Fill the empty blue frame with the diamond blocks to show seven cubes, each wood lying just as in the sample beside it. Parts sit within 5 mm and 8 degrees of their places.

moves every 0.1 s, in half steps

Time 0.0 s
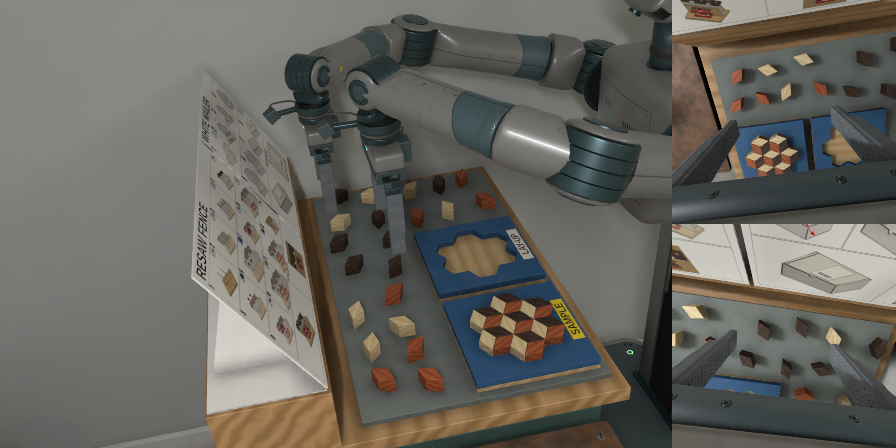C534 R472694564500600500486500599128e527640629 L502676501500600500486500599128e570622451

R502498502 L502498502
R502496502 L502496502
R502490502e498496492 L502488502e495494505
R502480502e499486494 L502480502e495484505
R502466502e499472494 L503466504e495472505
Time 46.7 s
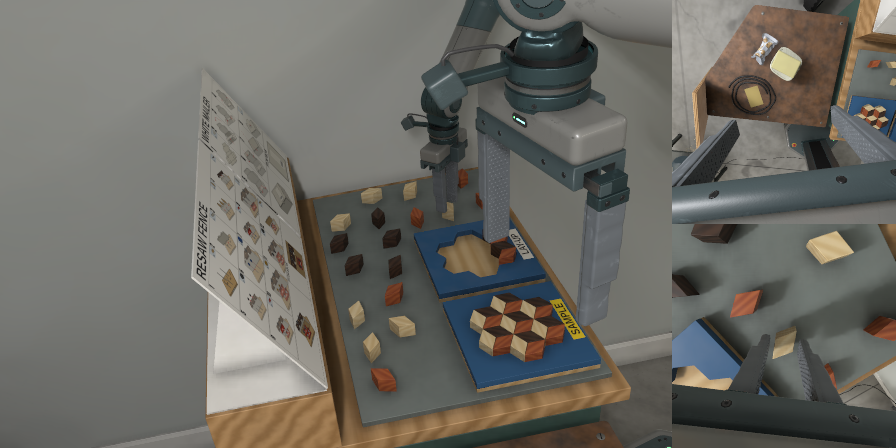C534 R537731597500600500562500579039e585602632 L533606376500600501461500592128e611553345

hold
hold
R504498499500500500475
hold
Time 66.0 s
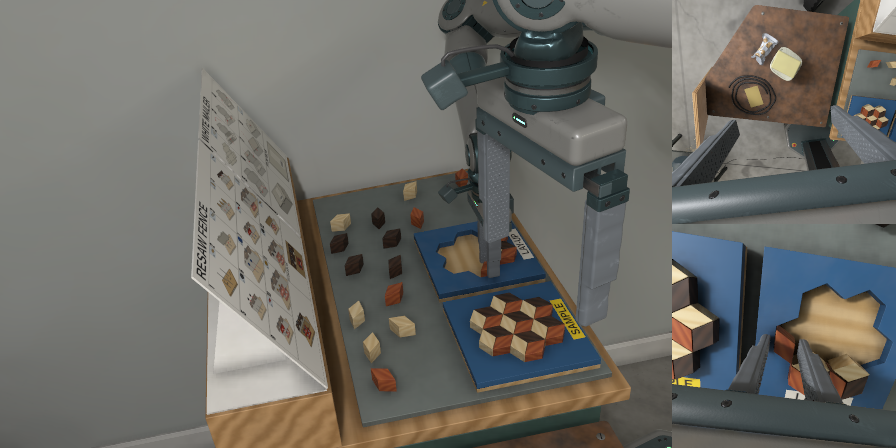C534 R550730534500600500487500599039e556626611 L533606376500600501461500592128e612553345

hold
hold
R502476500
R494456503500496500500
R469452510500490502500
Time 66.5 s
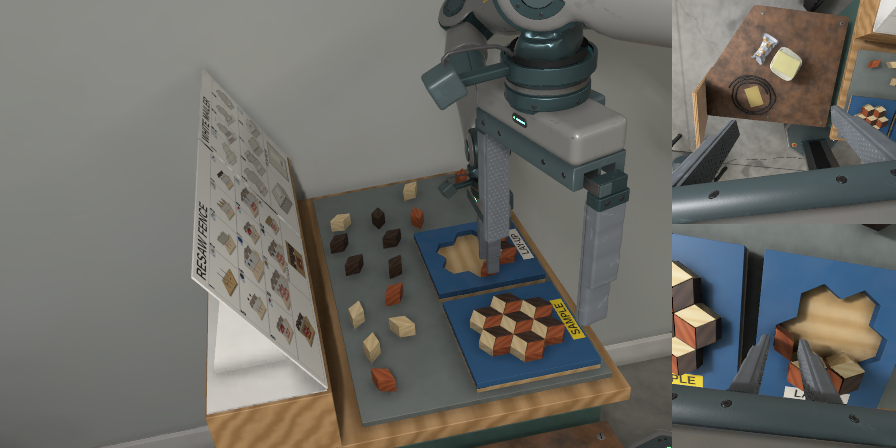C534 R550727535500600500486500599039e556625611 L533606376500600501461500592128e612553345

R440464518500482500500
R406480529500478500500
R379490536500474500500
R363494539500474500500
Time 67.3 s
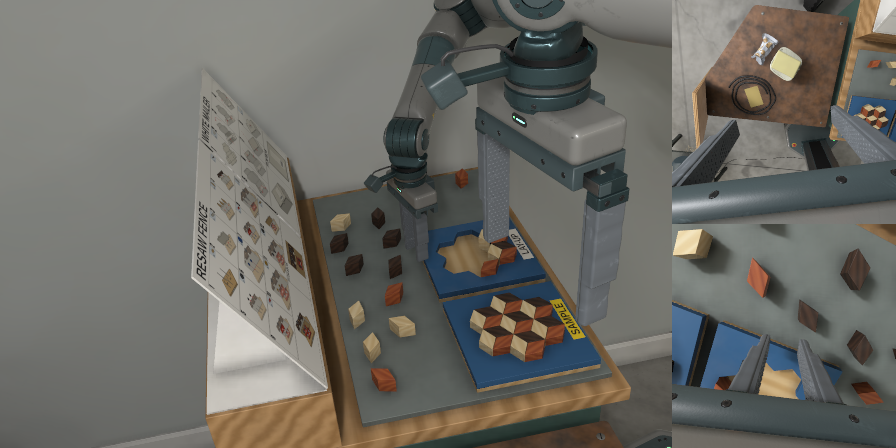C534 R512724546501600500461500592039e554619611 L533606376500600500461500592128e612553345

R412514528500480502500
R446516517
hold
hold
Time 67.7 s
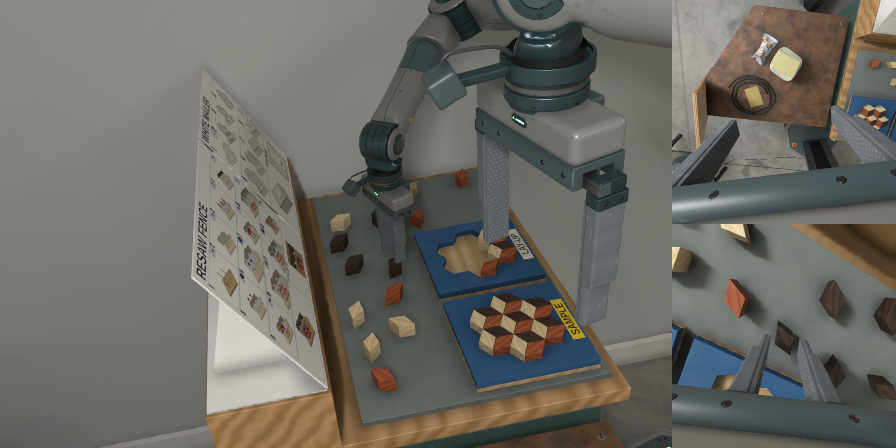C534 R503726549500600500454500589039e551619608 L533607376500600501461500592128e612553345

hold
hold
hold
R504514497
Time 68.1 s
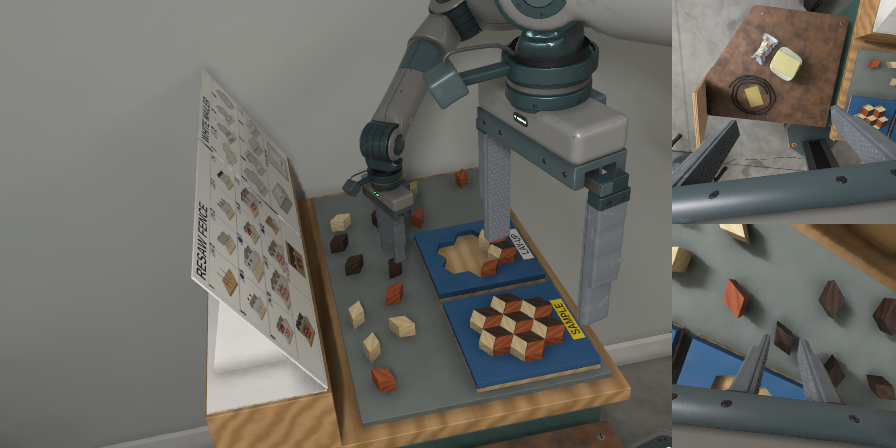C534 R503726549500600500454500589039e551619608 L533606376500600501461500592128e612553345

R504528497
R504532497
R502522498
hold
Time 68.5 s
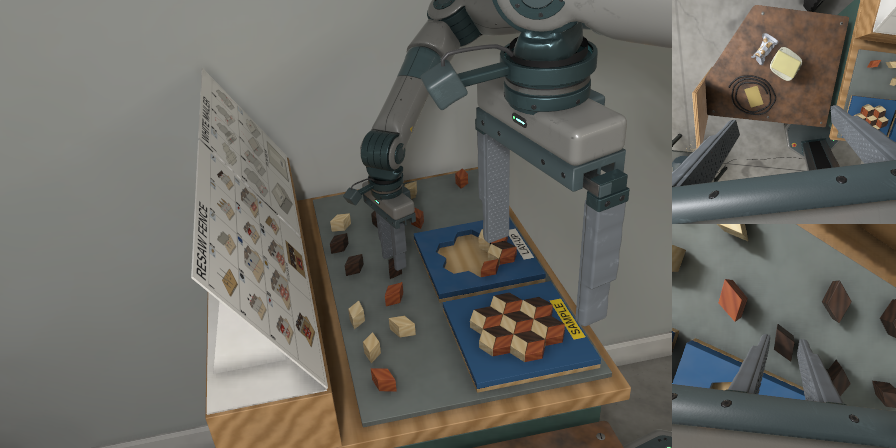C534 R503731549500600500454500589039e550621607 L533606376500600501461500592128e612553345

hold
R504498499
R504498499500500500475
hold
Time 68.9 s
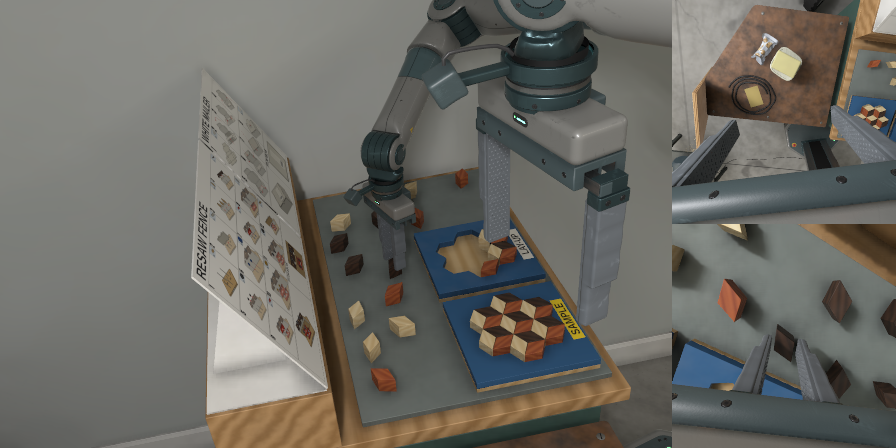C534 R503731549500600500454500589026e550622607 L533606376500600501461500592128e612553345

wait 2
R502494500
R504476499500504500500
R506456499500512500500
R512438498500524500500
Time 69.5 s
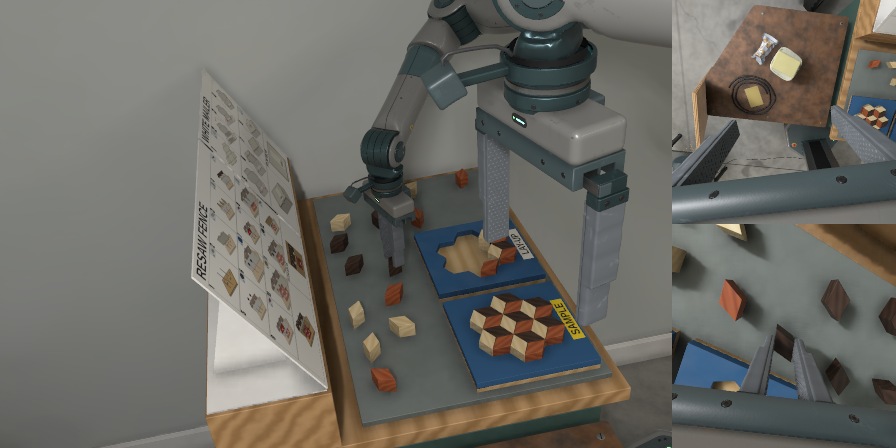C534 R503729549500600500456500590026e550621607 L533606376500600501461500592128e612553345

R522434496500536500500
R537444493500544500500
R553458492500548500500
R563474490500550500500
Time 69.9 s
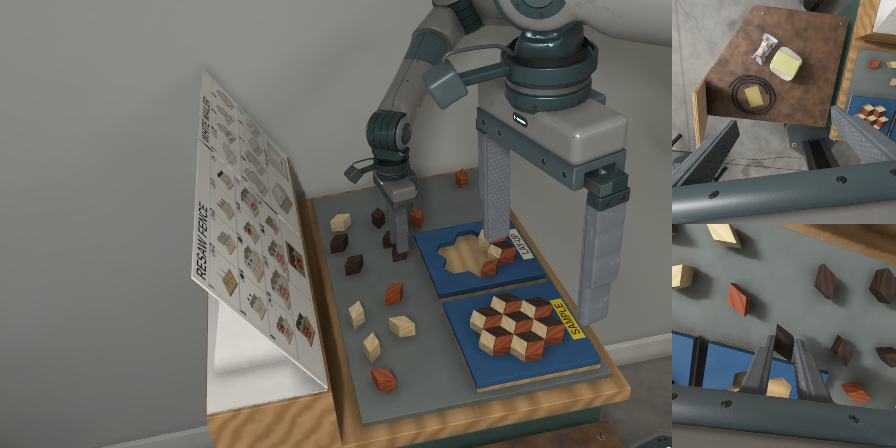C534 R507720548500600500476500597026e553617611 L533606376500600501461500592128e612553345

R567486489500550500500
R567494489500550500500
R567496489500550498500
R567498489500550498500
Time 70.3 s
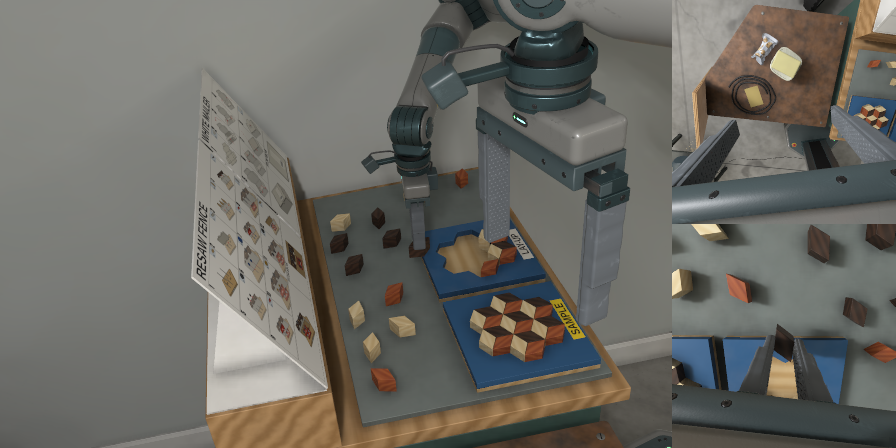C534 R517718546500600500504500600026e557617614 L533606376500600501461500592128e612553345

R569498488500550498500
R569498488500550500500
R567498491500550500500
R567498491500550500500
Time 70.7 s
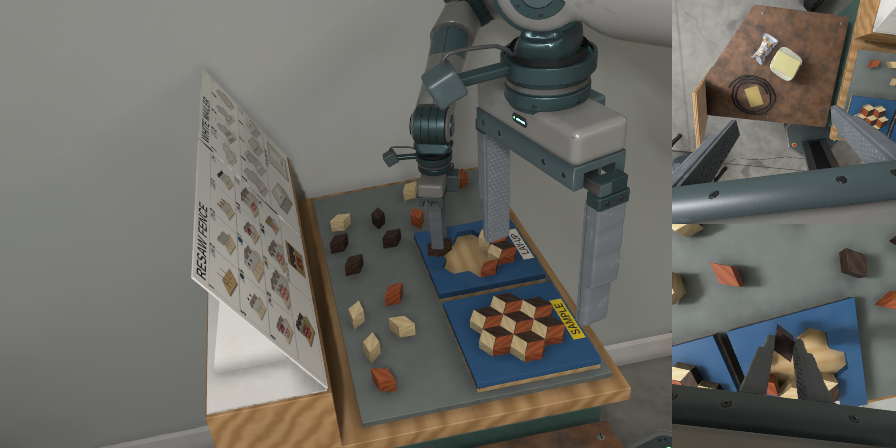C534 R528718545500600500531500595026e559617616 L533606376500600501461500592128e612553345

R567498489500550500500
R567498489500550500500e505498505
R567498489500552500500
R567496489500552500500
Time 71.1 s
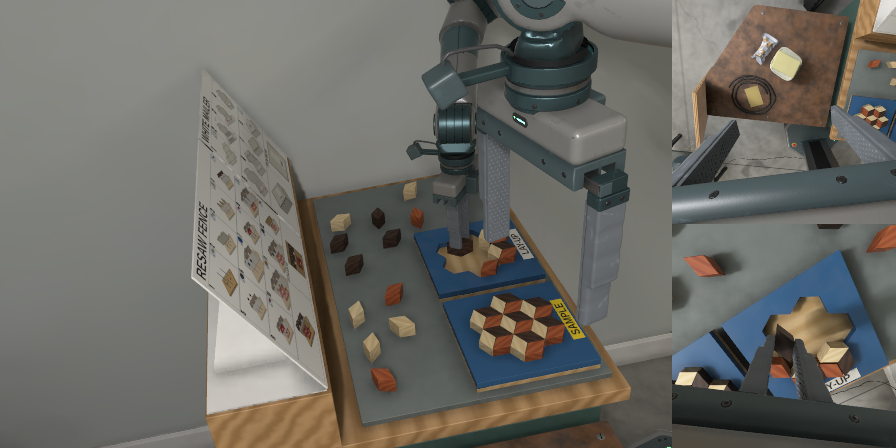C534 R538718543500600500556500583026e561616618 L533606376500600501461500592128e612553345

R567498489500550498500
R557502491500546498500
R544506493500538500500
R528506497500526500500
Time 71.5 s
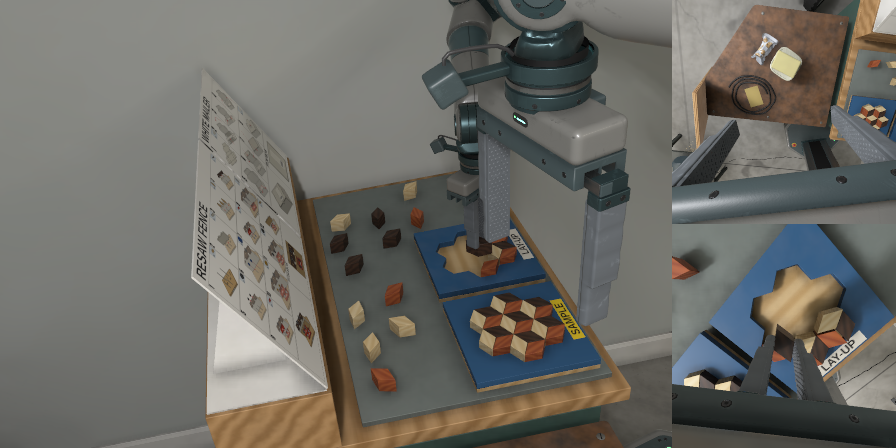C534 R547719542500600500575500566026e562617618 L533606376500600501461500592128e611553345

hold
hold
hold
hold
R502500500
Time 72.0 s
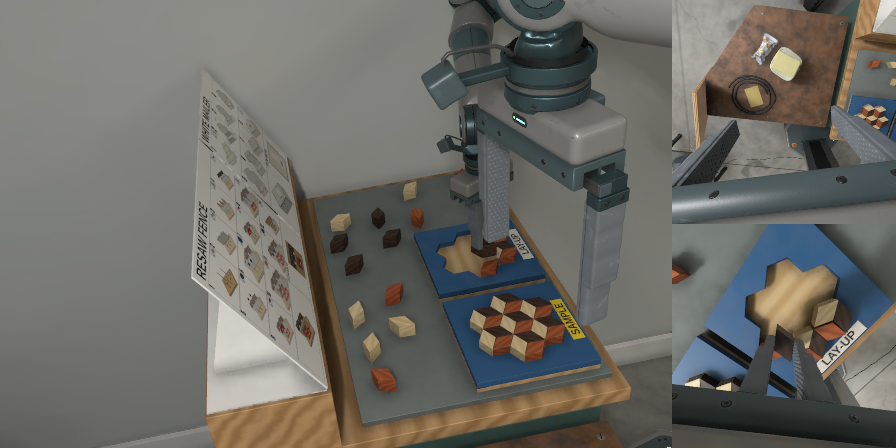C534 R549719542500600500579500561026e563618618 L533606376500600501461500592128e611553345

R502504500
R506514499
R507526496
R507536496
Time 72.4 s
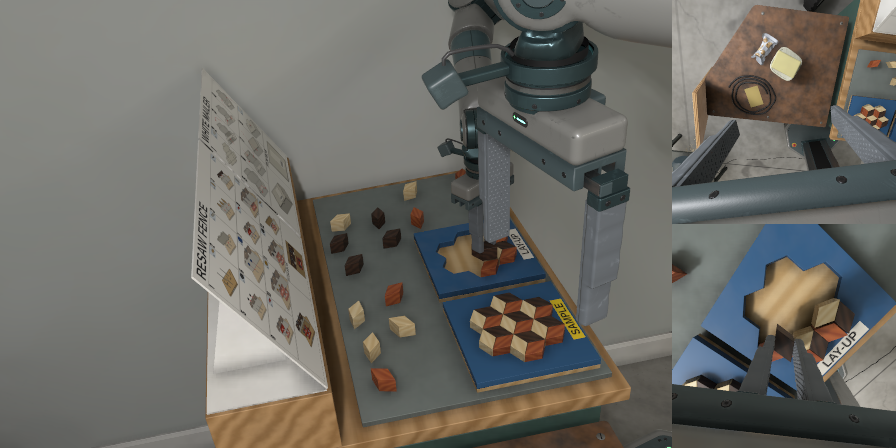C534 R549722542500600500579500561026e562619618 L533606376500600501461500592128e611553345

R507538496
R506528497
R506518499500500500513
hold
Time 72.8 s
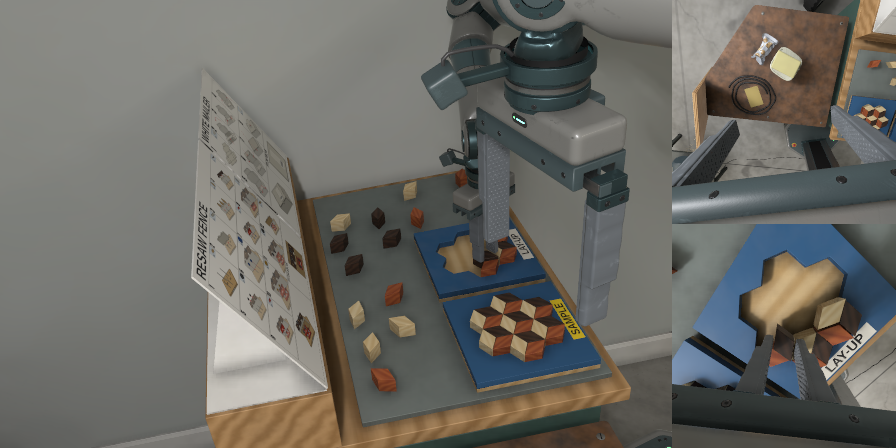C534 R550727542501600500579500561039e561621617 L533606376500600501461500592128e611553345

hold
hold
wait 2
R496488493500502502500
R488476482500504502500
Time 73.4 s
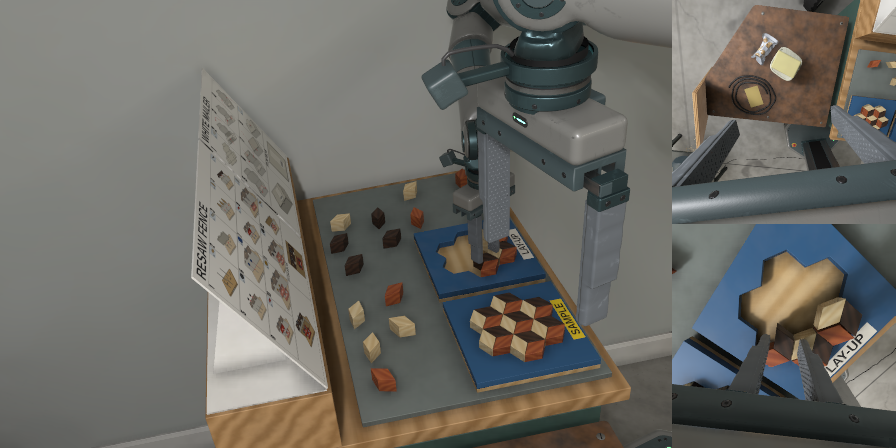C534 R549727541500600500579500561039e561622616 L533606376500600501461500592128e611553345

R470472459500506502500
R452476434500510500500
R434486413500510500500
R424492401500512500500e422534415
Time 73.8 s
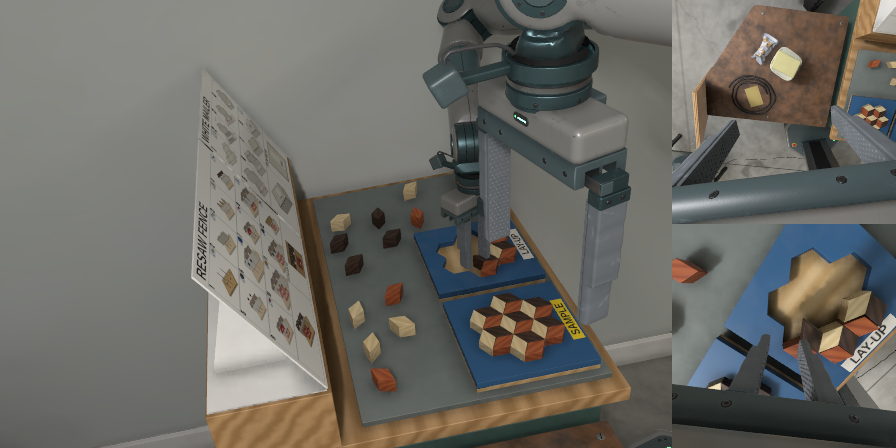C534 R541724531500600500582500557039e555624611 L533606376500600500461500592128e611553345

R418494394500512500500
R416496392500510500500
R415496390500510500500
R417496390500510502500
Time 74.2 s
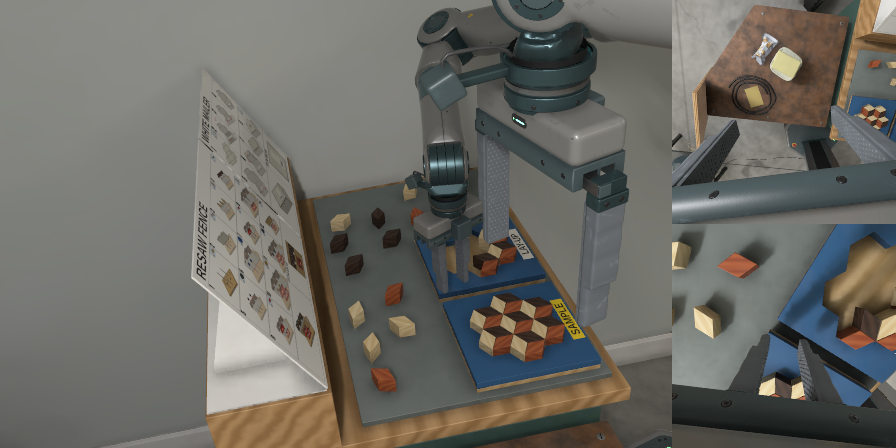C534 R528723514501600500585499552039e543630596 L533607376500600500461500592128e612553345

R415496390500512502500
R415498390500512502500
R415498390498512502500e446518388
R415496390498510502500
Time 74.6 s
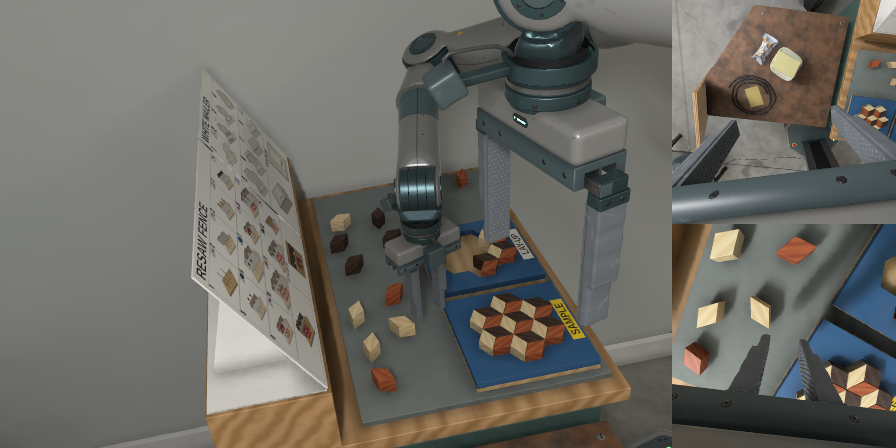C534 R514723497501600500589499546039e534634579 L533607376500600500461500592128e612553345

R416496392498510502500
R416496392500510502500
R416498392500512502500
R418500396500512502500
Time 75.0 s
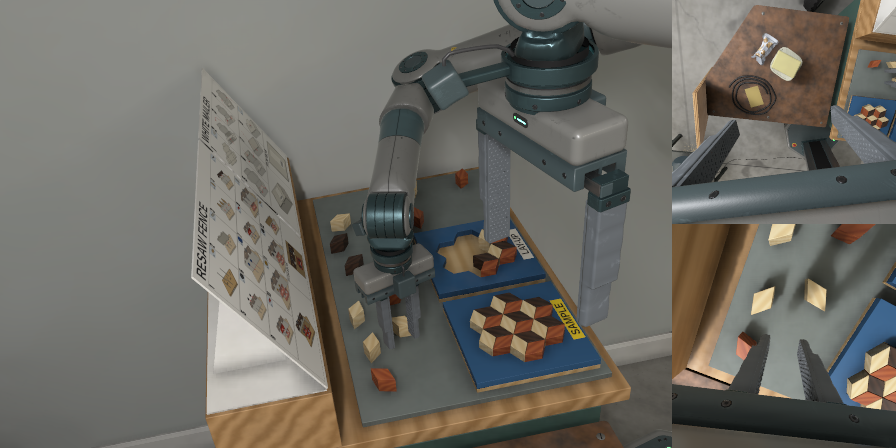C534 R500723480501600501591499541039e527636561 L533606376500600500461500592128e612553345

R432508411498510502500
R448516433498508502500
R472516461
hold
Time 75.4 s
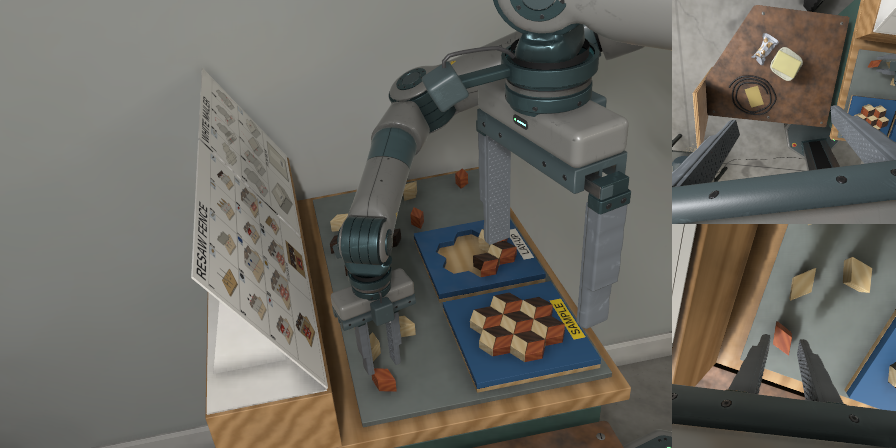C534 R491726469500600500593499537039e524637546 L533607376500600501461500592128e612553345

hold
hold
hold
hold
hold
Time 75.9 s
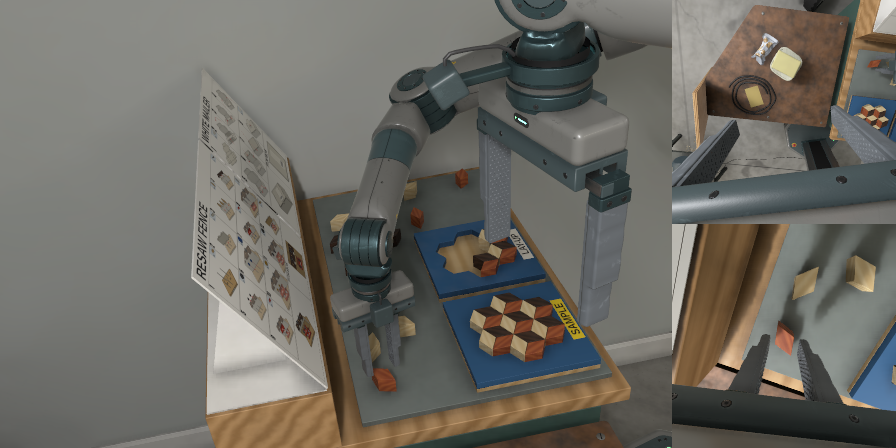C534 R491726469500600500593500537039e524638545 L533606376500600501461500592128e612553345

R500498500
R500498502
R500498502
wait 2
R502516502
R504530501
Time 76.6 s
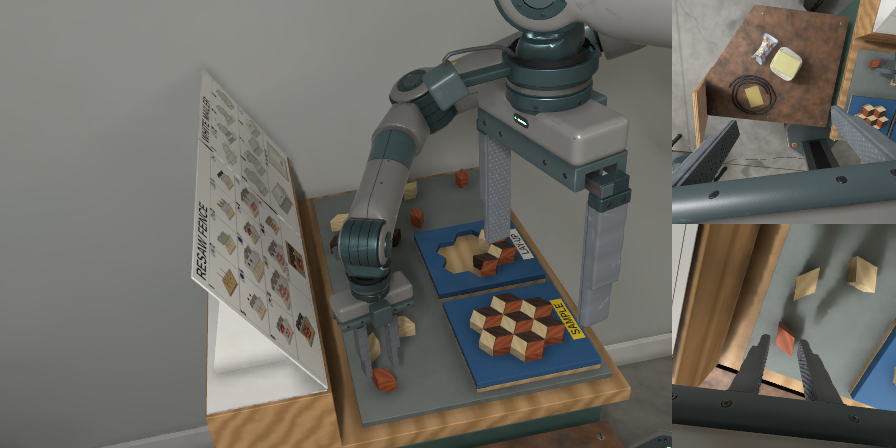C534 R491727469500600500593500537039e524638545 L533606376500600501461500592128e612553345

R506532501
R504522501
R502510502500502500500
hold
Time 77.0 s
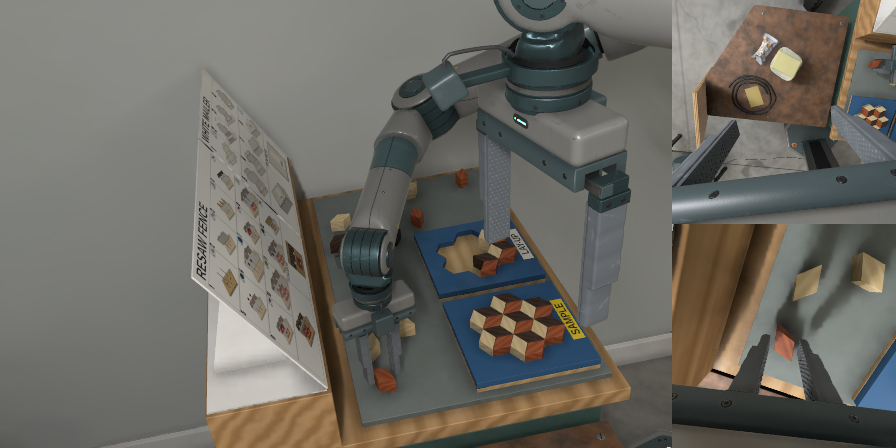C534 R491731469500600500593500536039e525640544 L533606376500600501461500592128e612553345

hold
R502498502500500500475
hold
hold
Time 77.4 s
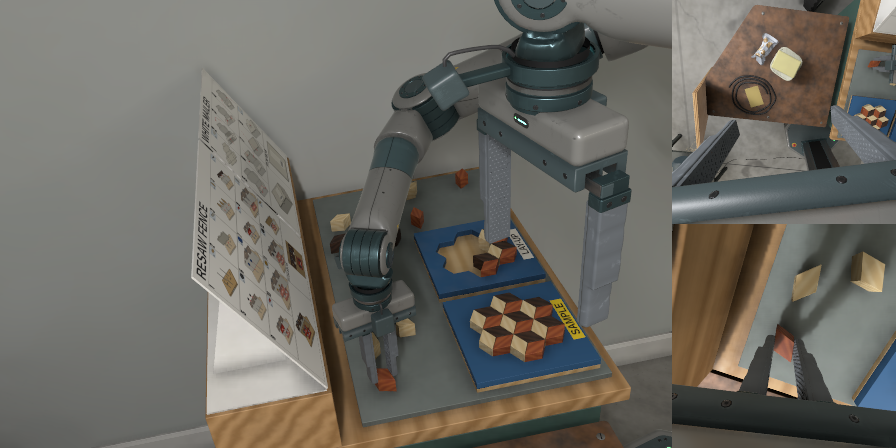C534 R491731469500600500593500536026e525640544 L533606376500600501461500592128e612553345

hold
R502494502
R502476502500494500500
R505456505500488500500
R514440518500476500500
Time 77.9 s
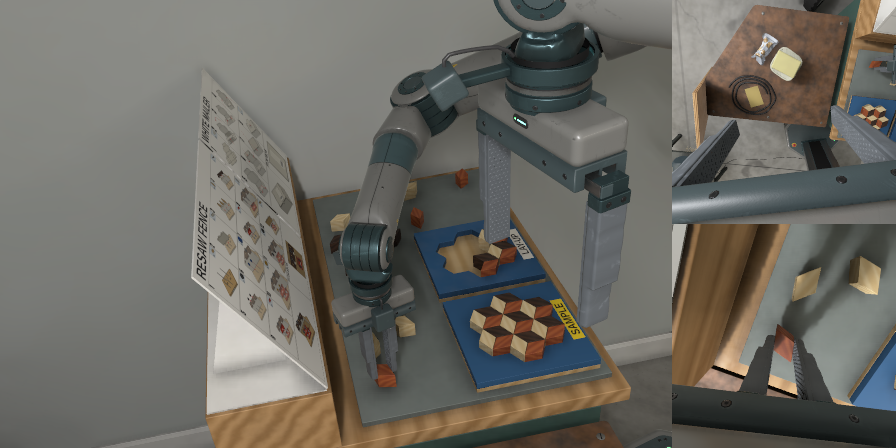C534 R492728469500600500592500540026e525639545 L533607376500600501461500592128e612553345

R527434535500466500500
R547444562500458500500
R564458587500454498500
R576474605500452498500
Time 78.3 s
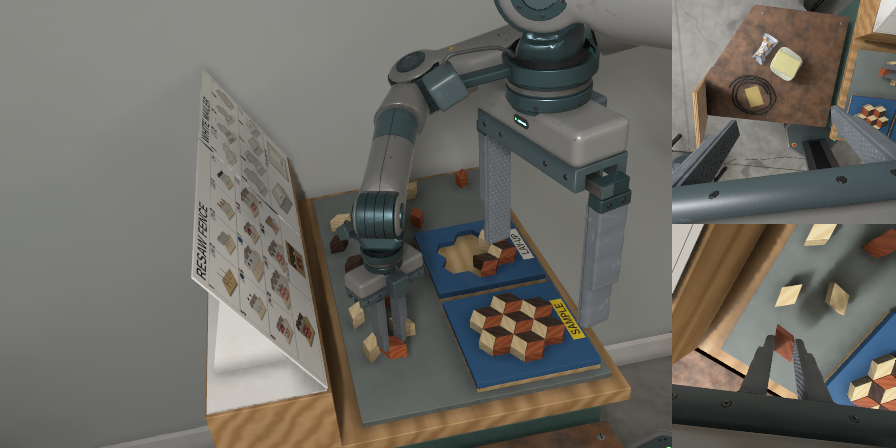C534 R498719479499600500581501559026e525634556 L533607376500600501461499592128e612553345

R581486612500452498500
R583494614502452498500
R583498614502452498500
R583500612502452498500e543474606
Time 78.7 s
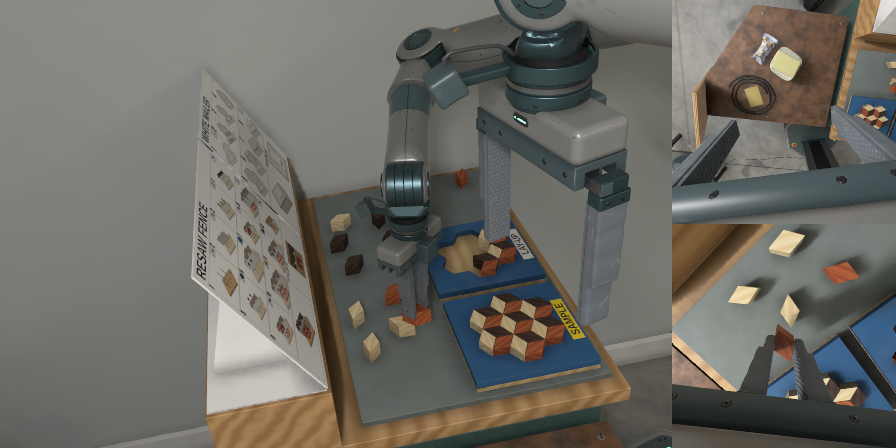C534 R511718497500600500562500578026e531630575 L533606376500600501461499592128e612553345

R585500612502452498500
R585498612500452500500
R585498612500452500500
R583498614500452500500
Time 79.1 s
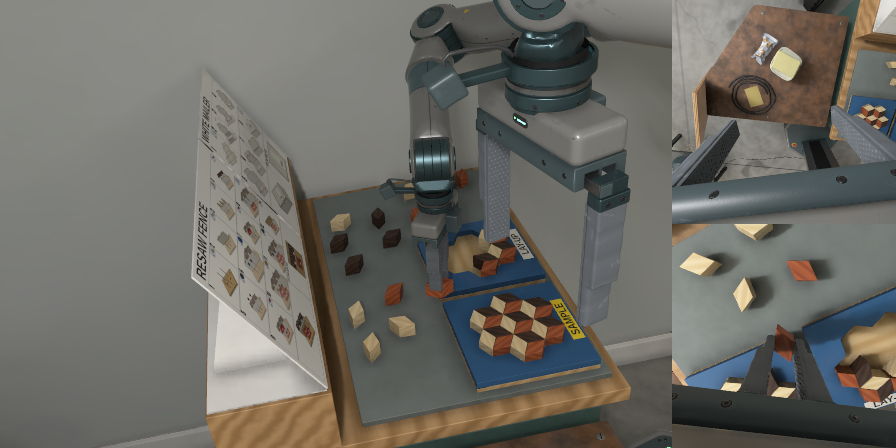C534 R524718515499600500539501592026e539626593 L533606376500600501461499592128e612553345

R583498612502452498500
R583498612502454498500
R585498612502454498500
R583496610500454500500
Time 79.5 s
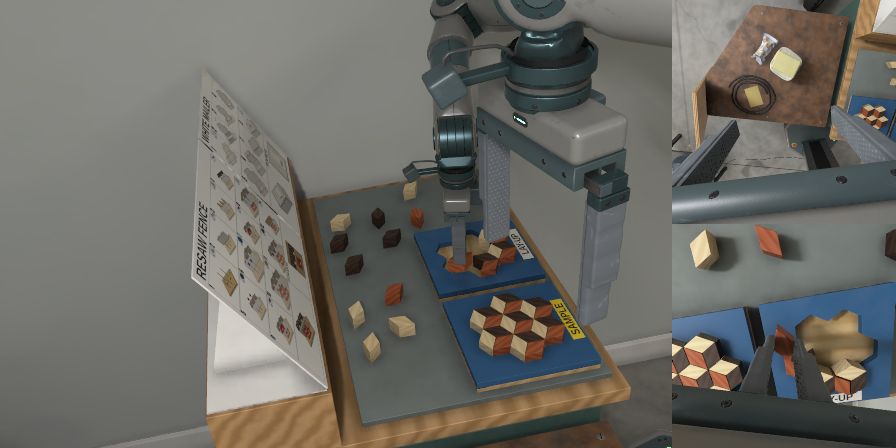C534 R537718533500600500514500599026e552621609 L533606376500600501461500592128e612553345

R580498609500452500500
R569502592500456500500
R552506569500462500500
R534506540502476500500
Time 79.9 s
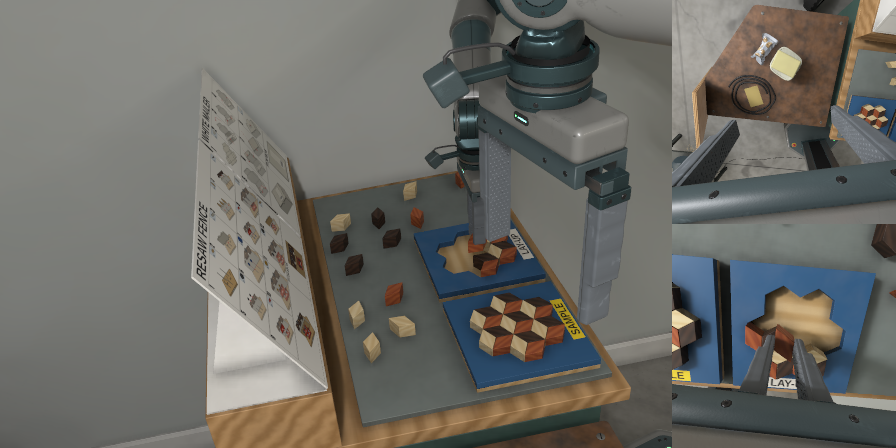C534 R547719547500600499491501600026e565614621 L533606377500600501461500592128e612553345

R516504519
hold
hold
hold
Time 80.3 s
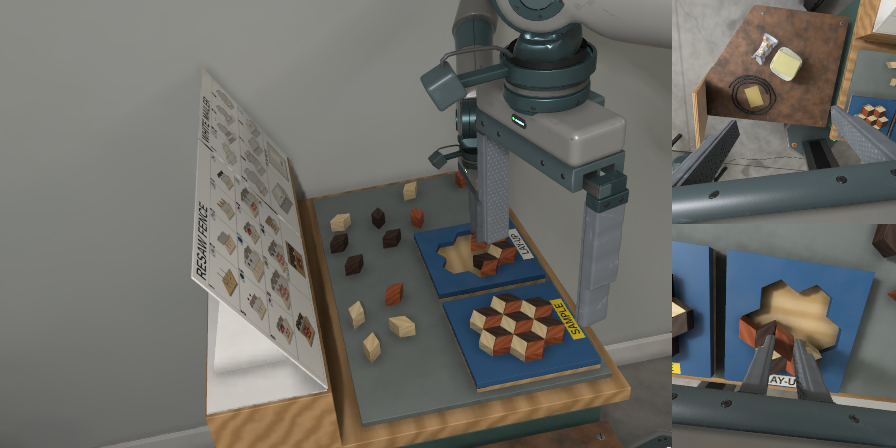C534 R548720549500600500487500599026e567613622 L533607376500600501461500592128e611553345

hold
hold
hold
R504496497
hold
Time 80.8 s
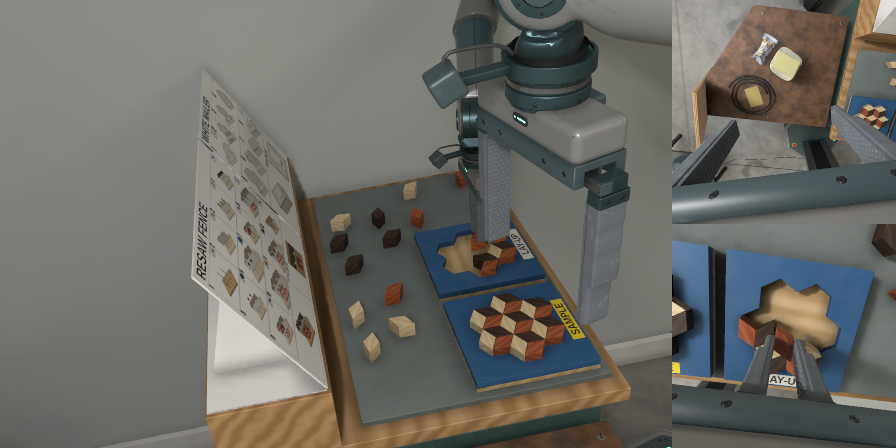C534 R548720549500600500487500599026e567613622 L533606376500600501461500592128e611553345

hold
hold
R504498499
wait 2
R502502500
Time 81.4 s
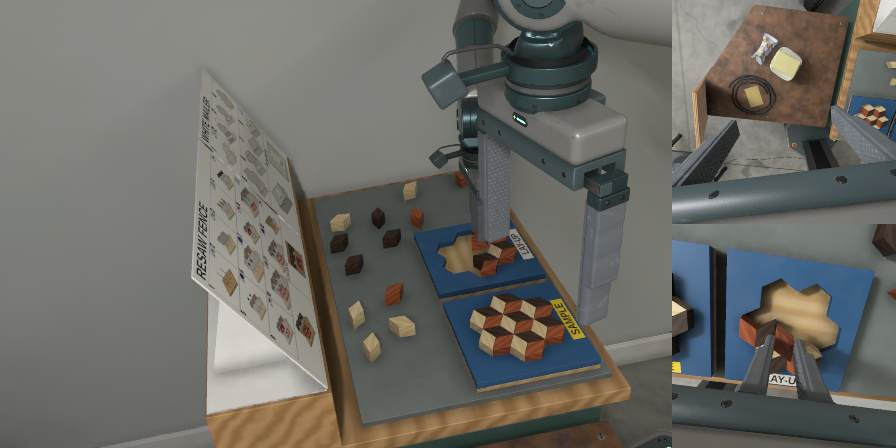C534 R548719549500600500487500599026e567613622 L533606376500600501461500592128e611553345

R502506498
R504516497
R506526497
R506534497
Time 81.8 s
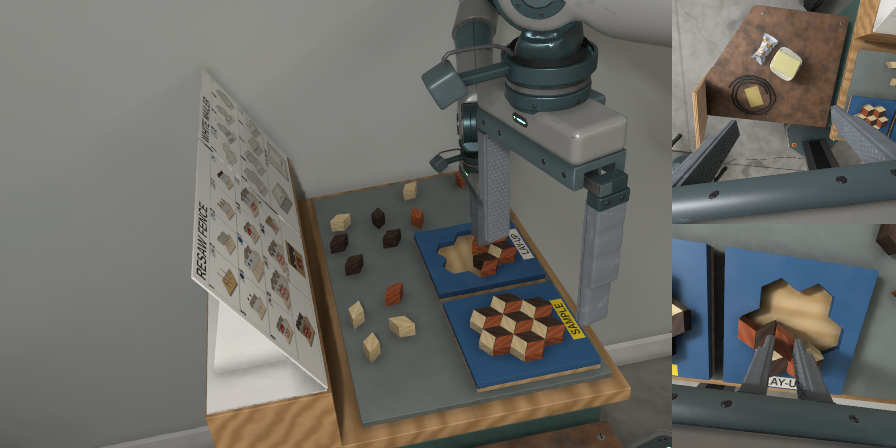C534 R548722549500600500487500599026e566614621 L533606376500600501461500592128e611553345

R506536497
R504528497
R502518500500498500513
hold
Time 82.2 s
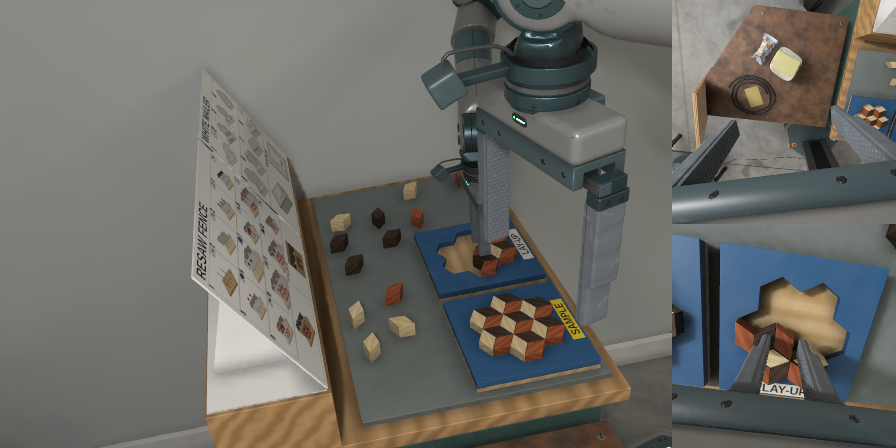C534 R548727548500600500487500599039e565617620 L533606376500600501461500592128e611553345

hold
hold
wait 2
R504484499
R502474500500502500474
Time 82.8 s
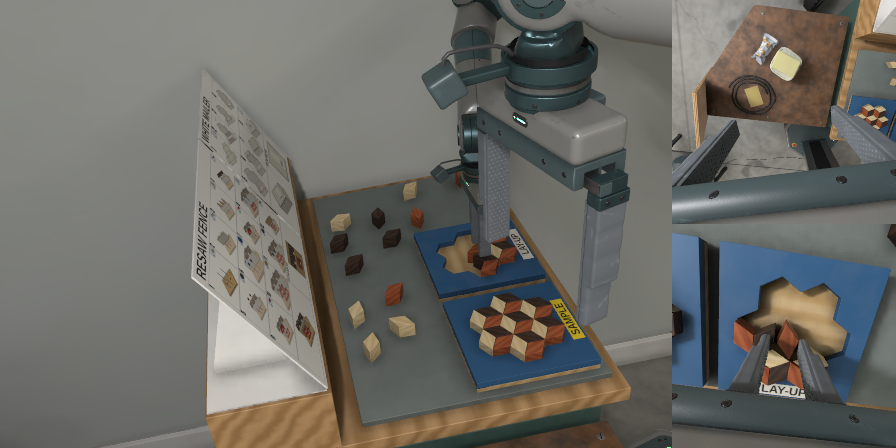C534 R549727548500600500487500599039e565617620 L533606376500600501461500592128e611553345

R500474502500508500500
R498482502500516500500
R497492505500528500500
R495498507500538500500
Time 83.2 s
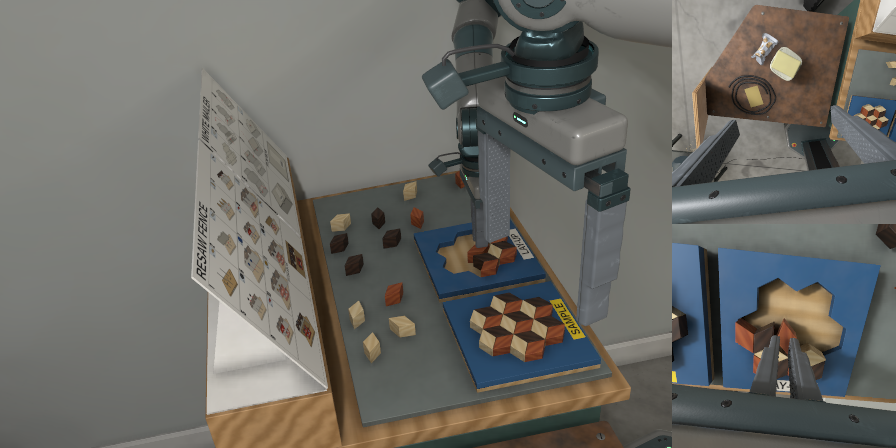C534 R548724549501600500494500600013e566615621 L533606376500600501461500592128e611553345

R494500509500544500500
R494500511500546500500
R494500511500548502500
R494500511500548502500
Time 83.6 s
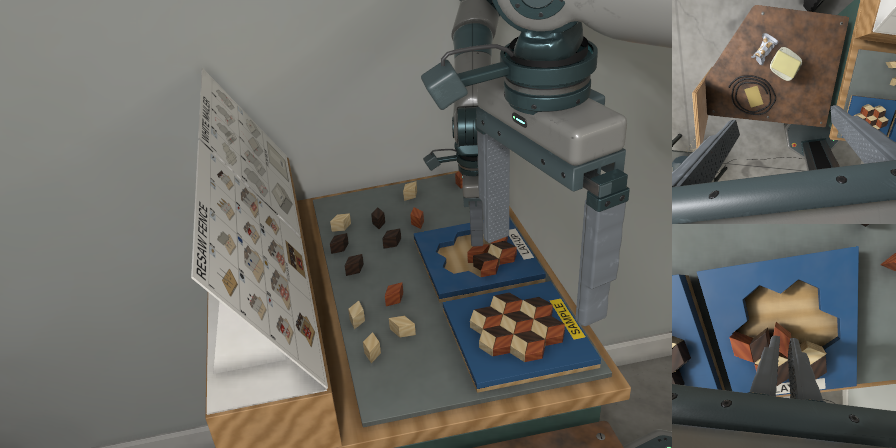C534 R547724551501600500518500598013e567615622 L533606376500600501461500592128e611553345

R494500509500548502500e498496498
R494500509500546500500e498496498
R494500509500546500500e498496498
R494500511500548500500
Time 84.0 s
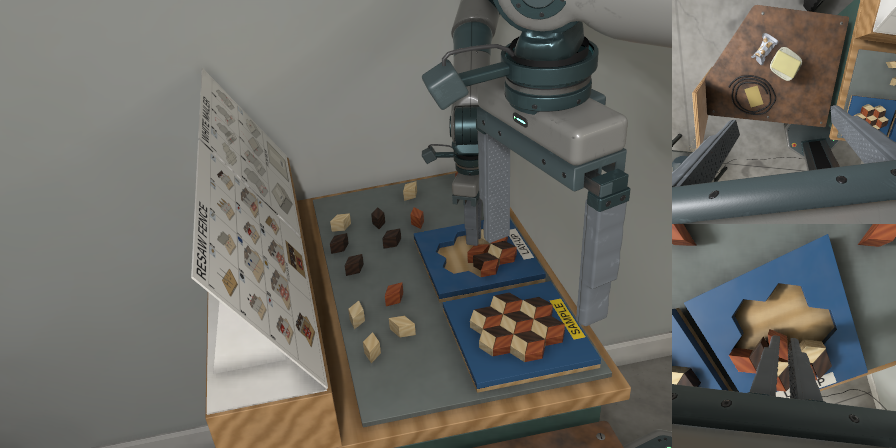C534 R545725552500600500543500590013e567614622 L533606376500600501461500592128e611553345

R494500511500548500500
R494500511500548500500
R494500509500546500500
R494500509500546500500
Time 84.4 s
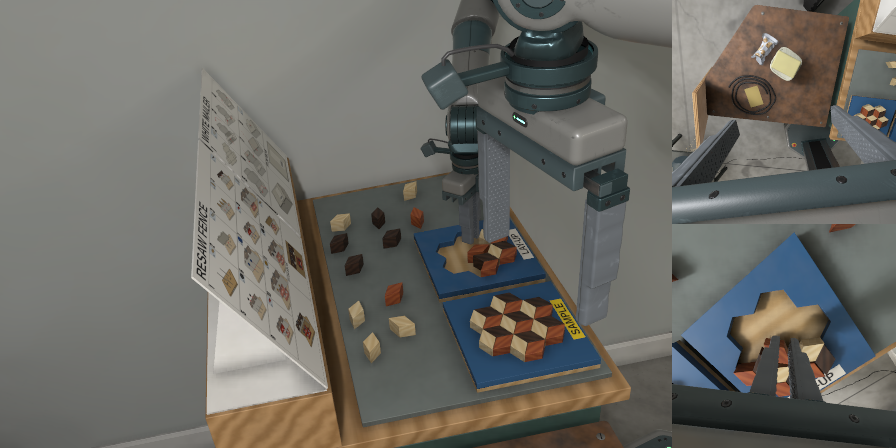C534 R544725554501600500565500576013e568613623 L533606376500600501461500592128e611553345

R495500507500538502500
R497502507500530502500
R499516504500518502500
R500532502500510500500
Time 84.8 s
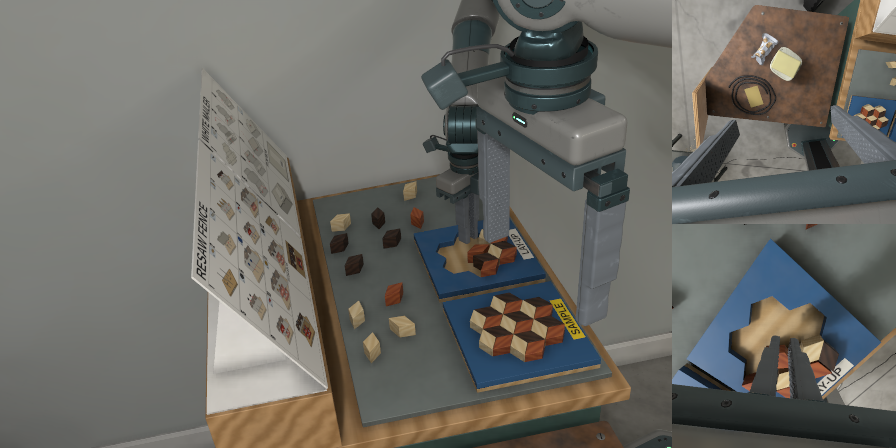C534 R543726556500600500578500562013e569613623 L533606376500600501461500592128e611553345

R502538500
R504534497
R507520493
R512510487
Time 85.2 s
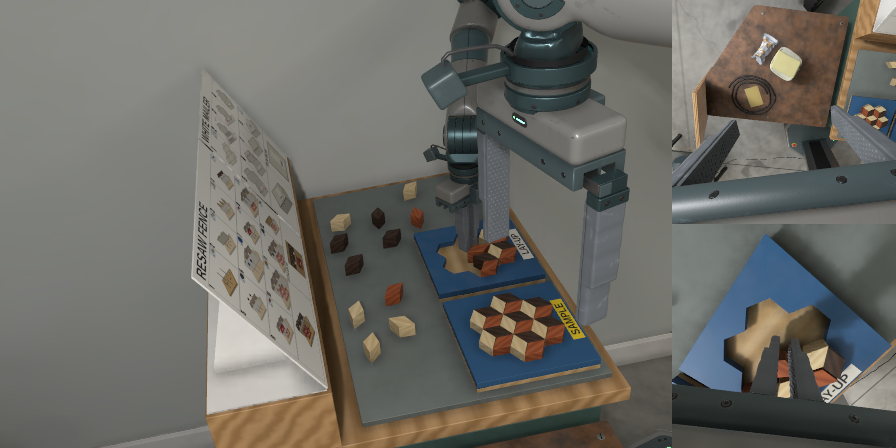C534 R543732555500600500579500561013e567616622 L533606376500600501461500592128e611553345

R515502483
R515498483
R508494490
R504488497
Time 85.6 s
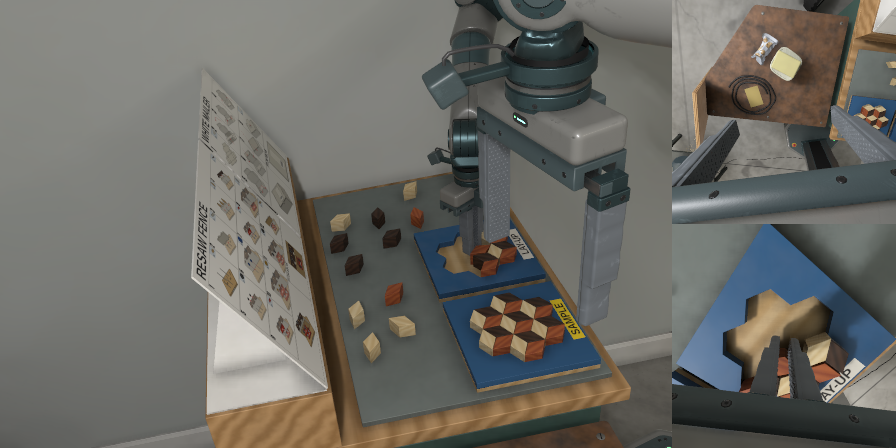C534 R545732553500600500579500561013e566617621 L533606376500600501461500592128e612553345

R500464502
R500442502
R502444500
hold
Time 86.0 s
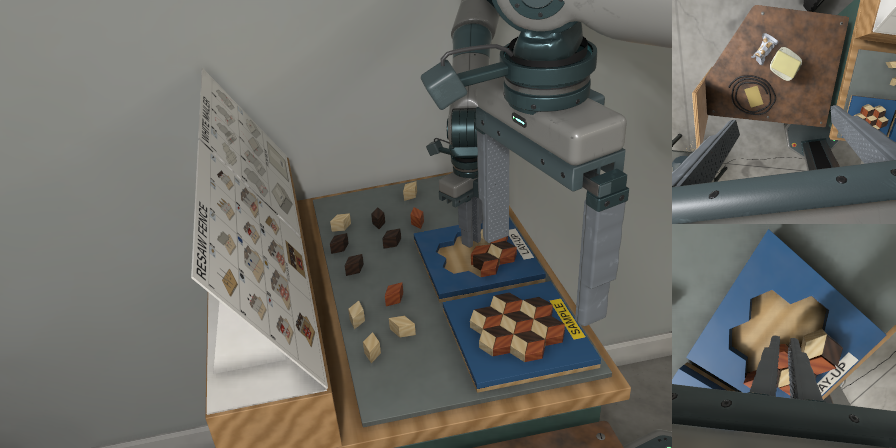C534 R544726554500600500579500561013e568614623 L533606376500600501461500592128e611553345

hold
hold
hold
hold
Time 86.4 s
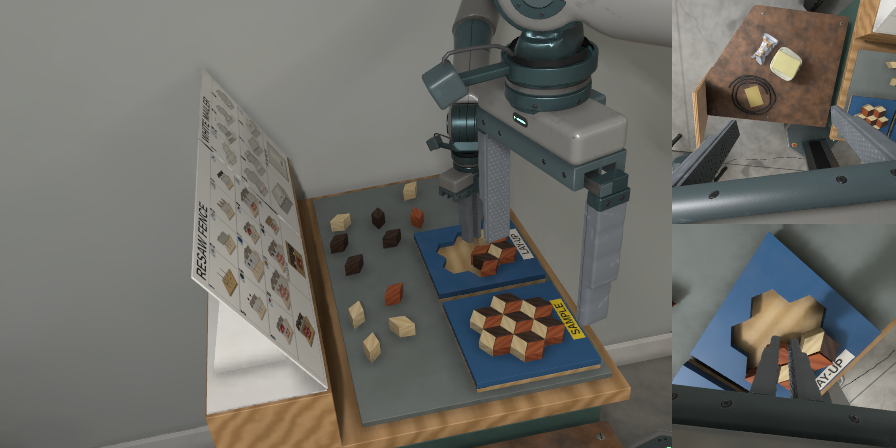C534 R544724553500600500579500561013e568614623 L533606376500600501461500592128e611553345

R485498499500492500526
R467498500500482500500
R441500499500470500500
R423500501500460500500
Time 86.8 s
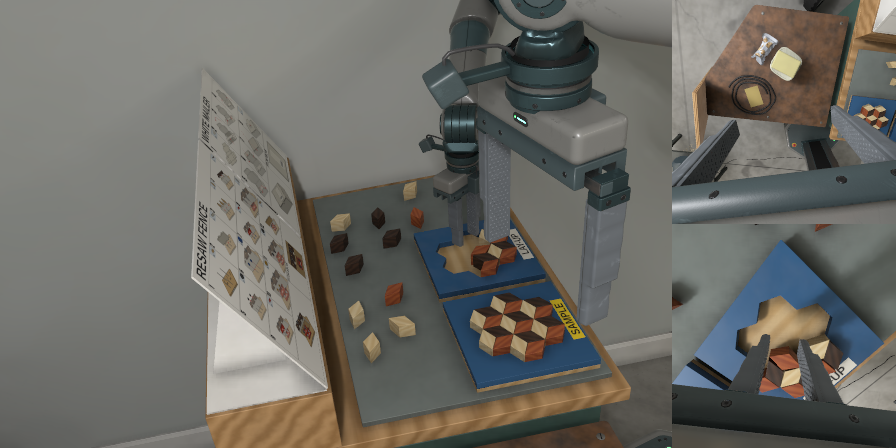C534 R540724554500600500574500567039e567614622 L533606376500600501461500592128e611553345

R408500500500454502500e462506473
R402500501500450502500
R402500499500450502500
R402500501500450502500
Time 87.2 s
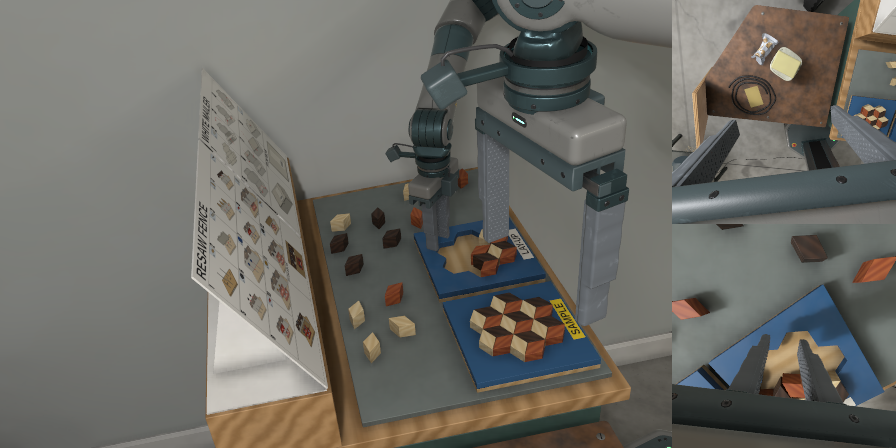C534 R525725554500600500555500584039e562615618 L533606376500600500461500592128e611553345

R402500501500450502500
R402500501500448502500
R402500501500448500500
R402500501500448500500
